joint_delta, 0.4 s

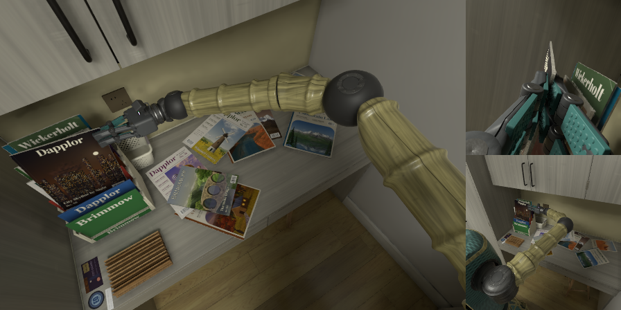R joints 93 14 67 63 33 -51 65, 907 227 387, -7 100 5, 100 7 -3, 3. Torso joints 724. Base. Camera 340 66 909, 52 -20 -83, -46 -89 -7

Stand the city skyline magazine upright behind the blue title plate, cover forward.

R483502498493499490486497 B500500500
